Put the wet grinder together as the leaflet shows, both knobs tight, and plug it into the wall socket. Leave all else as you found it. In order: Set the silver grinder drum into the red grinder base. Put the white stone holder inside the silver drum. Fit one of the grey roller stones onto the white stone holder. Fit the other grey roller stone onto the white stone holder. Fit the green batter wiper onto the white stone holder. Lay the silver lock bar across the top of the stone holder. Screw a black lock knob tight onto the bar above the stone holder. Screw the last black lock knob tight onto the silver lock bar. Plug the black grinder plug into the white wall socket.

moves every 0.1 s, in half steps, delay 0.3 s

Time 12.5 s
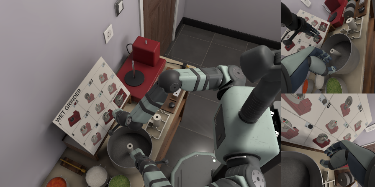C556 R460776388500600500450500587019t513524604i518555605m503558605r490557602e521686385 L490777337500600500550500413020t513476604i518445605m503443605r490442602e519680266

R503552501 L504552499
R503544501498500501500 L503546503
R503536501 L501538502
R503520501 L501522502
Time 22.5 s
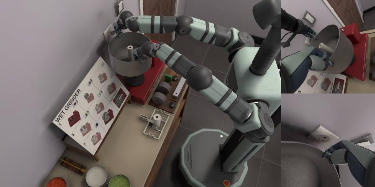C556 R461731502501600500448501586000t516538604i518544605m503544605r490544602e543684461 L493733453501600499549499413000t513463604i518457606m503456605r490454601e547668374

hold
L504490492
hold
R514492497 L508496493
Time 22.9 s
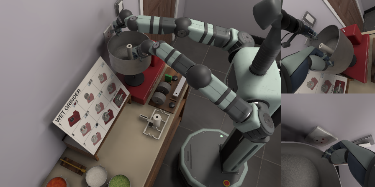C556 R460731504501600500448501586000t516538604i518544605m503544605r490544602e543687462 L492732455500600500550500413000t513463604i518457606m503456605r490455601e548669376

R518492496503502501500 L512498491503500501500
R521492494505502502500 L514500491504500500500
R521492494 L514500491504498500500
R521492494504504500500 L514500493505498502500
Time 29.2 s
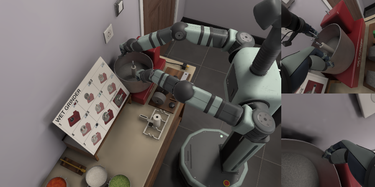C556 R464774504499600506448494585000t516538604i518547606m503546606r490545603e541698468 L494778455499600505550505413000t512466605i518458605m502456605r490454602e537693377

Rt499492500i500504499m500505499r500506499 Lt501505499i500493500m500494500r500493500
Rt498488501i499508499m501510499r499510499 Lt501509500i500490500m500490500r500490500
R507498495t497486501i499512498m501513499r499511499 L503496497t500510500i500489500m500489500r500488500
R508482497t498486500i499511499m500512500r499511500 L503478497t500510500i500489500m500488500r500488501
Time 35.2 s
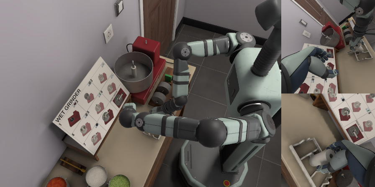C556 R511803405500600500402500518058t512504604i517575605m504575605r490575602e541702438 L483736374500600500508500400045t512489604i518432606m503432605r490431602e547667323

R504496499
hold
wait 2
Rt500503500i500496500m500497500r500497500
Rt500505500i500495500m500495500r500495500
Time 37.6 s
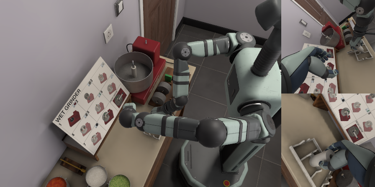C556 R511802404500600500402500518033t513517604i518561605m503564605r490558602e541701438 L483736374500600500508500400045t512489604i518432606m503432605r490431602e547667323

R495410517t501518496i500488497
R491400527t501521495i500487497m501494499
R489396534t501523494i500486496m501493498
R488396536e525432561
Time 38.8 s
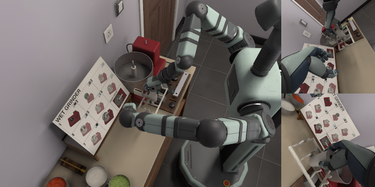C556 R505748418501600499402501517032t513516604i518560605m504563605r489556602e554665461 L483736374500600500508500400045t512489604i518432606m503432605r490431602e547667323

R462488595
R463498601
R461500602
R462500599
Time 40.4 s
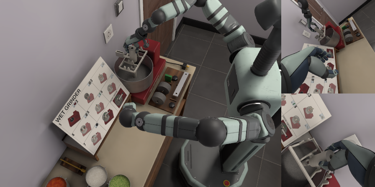C556 R479739478501600499402501517032t513516604i518560605m504563605r489556602e566672497 L483736374500600500508500400045t512489604i518432606m503432605r490431602e547667323

R503498497
hold
hold
hold
R500512500504502500500
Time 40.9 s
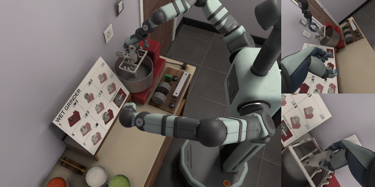C556 R479739478501600499402501518032t513516604i518560605m504563605r489556602e565672497 L483736374500600500508500400045t512489604i518432606m503432605r490431602e547667323

R496528501506504500500
R498546501506504500500
R500554500
R504552499
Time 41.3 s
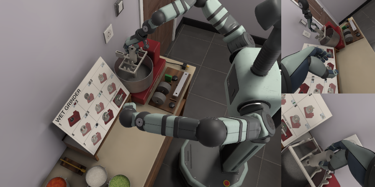C556 R479741478501600501402501518032t513516604i518560605m504563605r489556602e565672496 L483736374500600500508500400045t512489604i518432606m503432605r490431602e547667323

R504538500
R504520500
hold
hold
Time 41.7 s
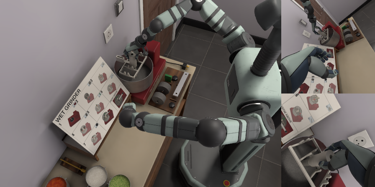C556 R478751478501600503402501520032t513516604i518560605m504563605r489556602e561676495 L482736374500600500508500400045t512489604i518432605m503432605r490431602e547667323

hold
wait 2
R503496501
hold
Rt503523494r501498500
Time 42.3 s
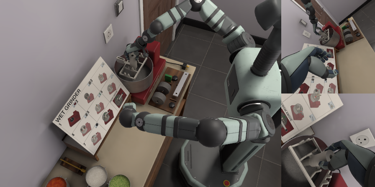C556 R478754478501600503402501520032t513516604i518560605m504563605r489556602e561678496 L483736374500600500508500400045t512489604i518432606m503432605r490431602e547667323

hold
hold
R502500499
R502504499
R502508499
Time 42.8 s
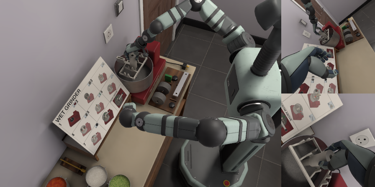C556 R478754479501600503402500520032t514516605i518560605m504563605r490556602e561677496 L483736374500600500508500400045t512489604i518432606m503432605r490431602e547667323

R502508499
R504508499
R504508499
R504508499
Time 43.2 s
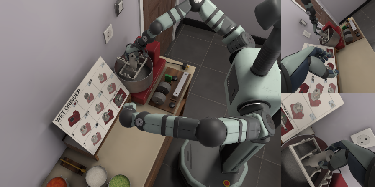C556 R478755479501600503402501520032t514516605i518560605m504563605r490556602e561678496 L483736374500600500508500400045t512489604i518432606m503432605r490431602e547667323

R502508499
R502508499t500523494m500493498r500499500
R502508499
R504508499498500501500
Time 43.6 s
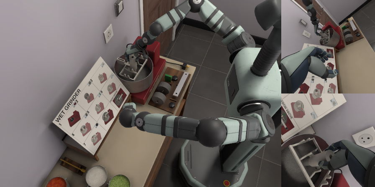C556 R478758479501600503402500520032t514516605i518560605m504563605r490556602e560679496 L483736374500600500508500400045t512489604i518432606m503432605r490431602e547667323

R504508499
R504508499
R502508499
R502508499
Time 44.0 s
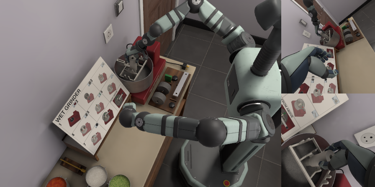C556 R478760478501600502402501520032t513516604i518560605m504563605r490556603e560680496 L482736374500600500508500400045t512489604i518432605m503432605r490431602e547667323

R502508499
R504508499
R504508499
R504508499
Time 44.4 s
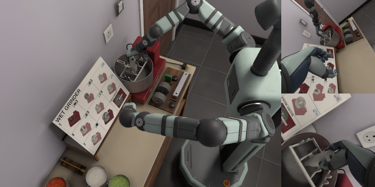C556 R478762478501600502402501520032t513516604i518560605m504563605r490556603e559681496 L483736374500600500508500400045t512489604i518432606m503432605r490431602e547667323

R502508499
R502508499
R502508499
R502508499
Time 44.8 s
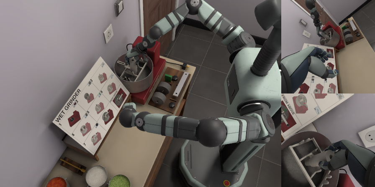C556 R478764478501600502402500520032t513516604i518560605m504563605r490556603e559682496 L483736374500600500508500400045t512489604i518432606m503432605r490431602e547667323

R504506499
R504506499
R504508499
R502508499
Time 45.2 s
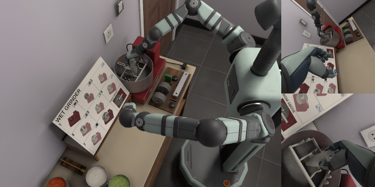C556 R478767479501600502402501520032t513516604i518560605m504563605r490556603e558684496 L483736374500600500508500400045t512489604i518432606m503432605r490431602e547667323

R502508499
R502508499
R504508499
R504508499e494516502
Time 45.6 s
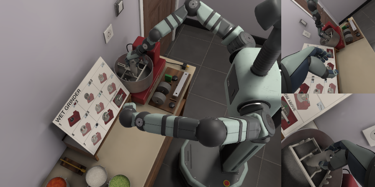C556 R478769479501600502402500520032t513516604i518560605m504563605r490556603e557685496 L483736374500600500508500400045t512489604i518432606m503432605r490431602e547667323

R502508499e494516500
R503508501
R502506499
R504506499
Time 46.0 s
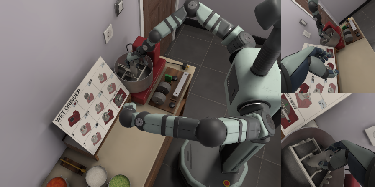C556 R478771478501600502402501520032t513516604i518560605m504563605r490556603e557686496 L483736374500600500508500400045t512489604i518432606m503432605r490431602e547667323

Rt503523494
hold
hold
R502498499t501518496i499490498m500494498
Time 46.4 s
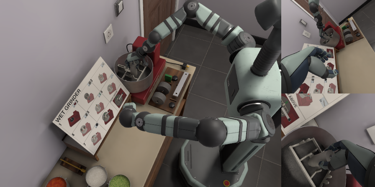C556 R478773479501600502402500520032t513516604i518560605m504563605r490556603e557688496 L483736374500600500508500400045t512489604i518432606m503432605r490431602e547667323

R500496500t500506499i499497499m500498499r500499500
Rt500499500i500501500m500501500r500501500
R502496499
Ri500501500m500501500r500502500
R502494499t500500499i500501500m500501500r500502500
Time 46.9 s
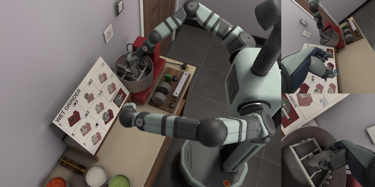C556 R478772478501600502402501520033t513516605i518560605m503563605r490556603e556688496 L483736374500600500508500400045t512489604i518432606m503432605r490431602e547667323

R502480499t500498500i500503500m500503500r500504500
R502460499t500494500i500507500m500506500r500508500
R506440498t500491500i500510500m500509500r500514500
R512430493500502500500t500490500i500511500m500511500r500515499
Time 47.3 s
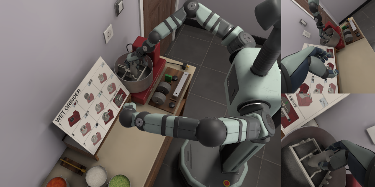C556 R477772478501600502402501520037t513514604i518562605m503564605r490558603e557687496 L483736374500600500508500400045t512489604i518432606m503432605r490431602e547667323

R526436484500504500500t500490500i500511500m500512500r500514499
R543450471498506501500t500490500i500511500m500512500r500512499
R563474458498510501500t500489500i500511500m500512500r500511500
R579494448500512500500t500490499i500510499m500509500r500508500
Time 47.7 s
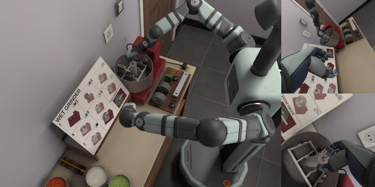C556 R478761478501600502402500520054t513506604i518572605m503573605r490571603e559681497 L483736374500600500508500400045t512489604i518432606m503432605r490431602e547667323

R586508443500514500500r500507500e501486491
R589512440500514500500m500501500e494488483
R589514440498514501500
R589514440498514501500
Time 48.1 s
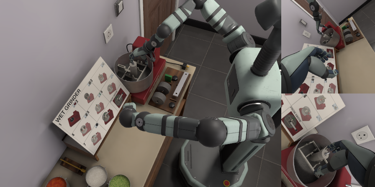C556 R490755470500600501404500527080t513493604i518586605m503588605r490585602e564675497 L483736374500600500508500400045t512489604i518432606m503432605r490431602e547667323

R584518444498514501500
R572528446500512500500
R549548454499510498500
R526566461e450522427
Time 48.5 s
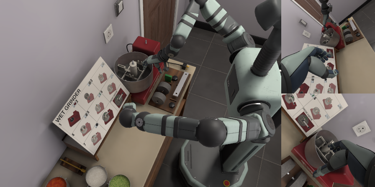C556 R508758458500600500407500536080t513490603i518588604m503589605r490589602e562671492 L483736374500600500508500400045t512489604i518432606m503432605r490431602e547667323

R505584468e446544435
R493594475498502501500
R490590478
R491576482
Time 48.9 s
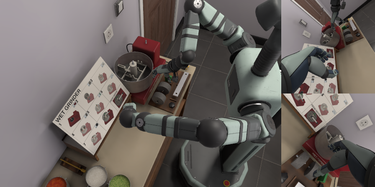C556 R519768448500600500409500542080t513490603i518588604m503589605r490589602e553672477 L483736374500600500508500400045t512489604i518432606m503432605r490431602e547667323

R493558488
R497540491
R500520496
hold
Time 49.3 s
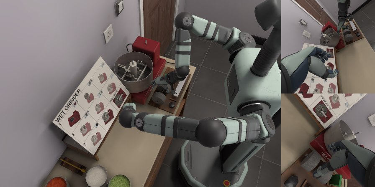C556 R517786443500600500410500543080t513490603i518588604m503589605r490589602e544685467 L482736374500600500508500400045t512489604i518432606m503432605r490431602e547667323

hold
hold
hold
R498512501
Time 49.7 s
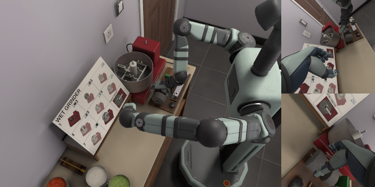C556 R516792442500600500410500543080t513490603i518588604m503589605r490589602e542690465 L483736374500600500508500400045t512489604i518432605m503432605r490431602e547667323

R496528500
R496538501
R499540503
R501540502
R503536501
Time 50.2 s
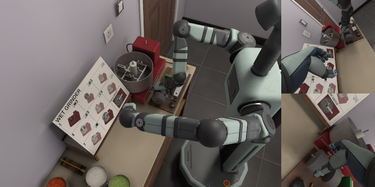C556 R515796442500600500410500543080t513490603i518588604m503589605r490589602e542692464 L483736374500600500508500400045t512489604i518432606m503432605r490431602e547667323

R503532501
R503528501
R502516499
L503498501
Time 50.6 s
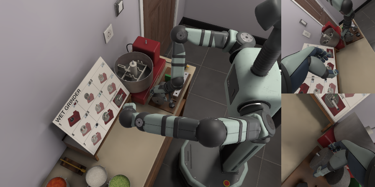C556 R515804442500600500410500543080t513490603i518588604m503589605r490589602e540699463 L483736374500600500508500400045t512489604i518432606m503432605r490431602e547667323

hold
hold
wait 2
R503500501
hold
